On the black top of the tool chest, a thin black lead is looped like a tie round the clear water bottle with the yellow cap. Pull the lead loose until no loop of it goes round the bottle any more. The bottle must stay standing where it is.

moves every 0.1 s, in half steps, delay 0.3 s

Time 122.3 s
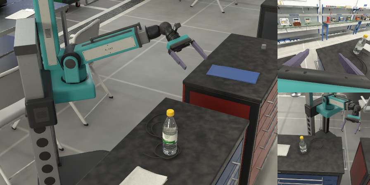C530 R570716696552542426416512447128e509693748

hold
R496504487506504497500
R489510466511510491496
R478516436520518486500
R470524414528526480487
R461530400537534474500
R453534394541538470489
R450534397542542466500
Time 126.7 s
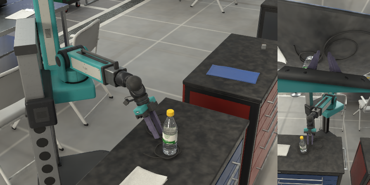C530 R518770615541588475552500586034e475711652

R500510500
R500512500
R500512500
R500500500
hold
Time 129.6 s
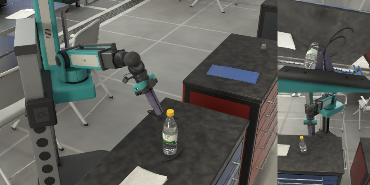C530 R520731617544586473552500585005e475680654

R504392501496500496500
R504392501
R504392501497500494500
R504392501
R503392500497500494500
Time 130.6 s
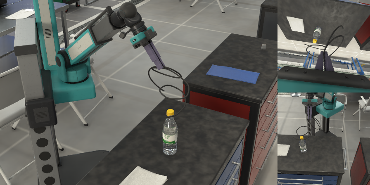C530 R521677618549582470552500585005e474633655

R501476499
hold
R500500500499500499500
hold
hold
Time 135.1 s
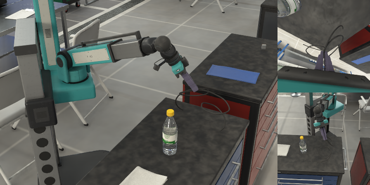C530 R562730637555583499503500600005e506677654

R499608501500500506500
R499606501
R499596499500500503500
R499582499
R499560501500500503500
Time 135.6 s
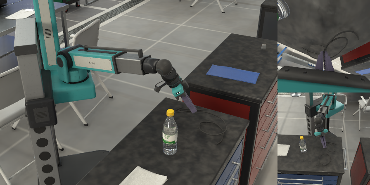C530 R562756637553585499502500600005e506701654

R499544501500500503500
R500522500
R500508500
hold
hold
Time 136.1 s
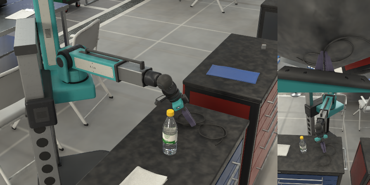C530 R561771637551586499503500600005e507713654

R500500500500500500529
hold
hold
hold
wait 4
R499484501
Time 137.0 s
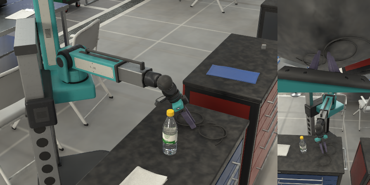C530 R561771637551586499503500600034e507713654

R496454501500502503500
R489426500500502503505
R480406500
R470402502500500500515
R465406502
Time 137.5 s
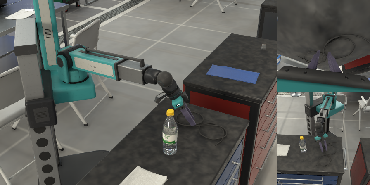C530 R560763637550587498503500600034e507705655

R466422500500500500520
R473442502
R484464501
R493484501
R499498499
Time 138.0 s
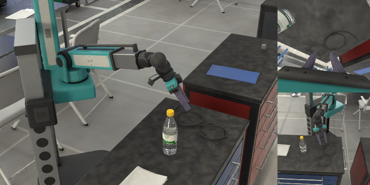C530 R552739637550586498504500600054e499687655

hold
hold
hold
hold
hold
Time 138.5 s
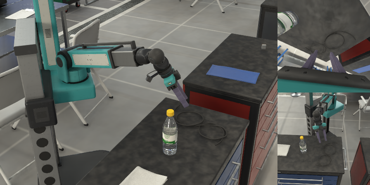C530 R551739637550587498504500600054e499685655

hold
hold
hold
hold
hold
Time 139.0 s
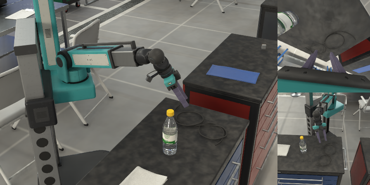C530 R551739637550587498504500600054e499685655

done
